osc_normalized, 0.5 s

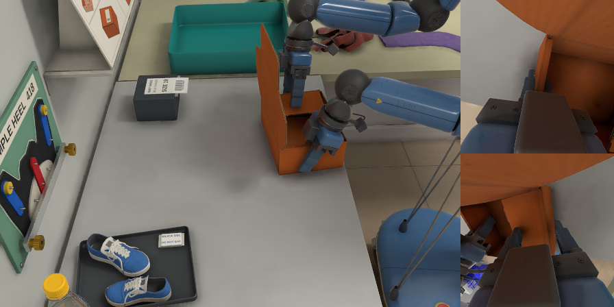R 558 -57 80, 7 31 -95, 22 -93 -29, 70. L 528 134 23, 40 10 -91, 24 -97 0, 13. Base. Camera 599 1030 826, 9 -75 -65, -100 -9 -3

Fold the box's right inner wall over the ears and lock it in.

[0.092, -0.015, -0.216, -0.340, -0.364, -0.042, -0.02, 0.000, 0.000, 0.000, 0.000, 0.000, 0.000, 0.79, 0.000, 0.000, 0.000]
